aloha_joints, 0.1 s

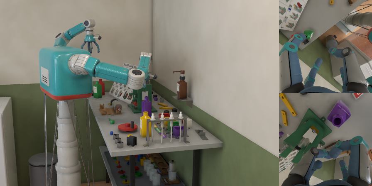R joints 55 54 -38 106 87 -90 -108, 464 -199 195, 8 35 -93, -96 26 2, 40, tips 0 11 109, 19 0 91, 0 64 123, -19 0 91. L joints 78 89 -36 120 -58 114 -38, 310 348 387, 0 0 -100, -12 -99 0, 26, tips 0 20 123, 65 0 123, 0 -20 123, -66 0 123. Torso joints 507. Base. Camera -662 -2252 646, 46 86 -21, 88 -47 0
[1.362, 1.562, -0.622, 2.099, -1.008, 1.983, -0.657, 0.21, 0.000, 0.020, 0.123, 0.065, 0.000, 0.123, 0.000, -0.020, 0.123, -0.066, 0.000, 0.123, 0.969, 0.937, -0.661, 1.852, 1.513, -1.571, -1.885, 0.32, 0.000, 0.011, 0.109, 0.019, 0.000, 0.091, 0.000, 0.064, 0.123, -0.019, 0.000, 0.091, 0.507, 0.000, 0.000, 0.000]

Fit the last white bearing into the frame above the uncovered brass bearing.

[1.375, 1.561, -0.618, 2.095, -1.000, 1.992, -0.652, 0.21, 0.000, 0.019, 0.123, 0.064, 0.000, 0.123, 0.000, -0.019, 0.124, -0.065, 0.000, 0.123, 0.974, 0.936, -0.650, 1.856, 1.515, -1.582, -1.879, 0.32, 0.000, 0.011, 0.110, 0.019, 0.000, 0.091, 0.000, 0.065, 0.124, -0.020, 0.000, 0.091, 0.482, 0.000, 0.000, 0.000]
